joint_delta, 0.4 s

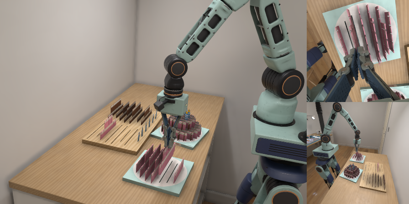R joints -29 23 -2 123 1 35 -59, 381 182 138, -1 0 -100, 100 -9 -1, 1. Torso joints 432. Base. Camera 206 1111 669, 23 -90 -37, -96 -28 6

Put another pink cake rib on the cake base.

R487530486506515462486499 B500500500
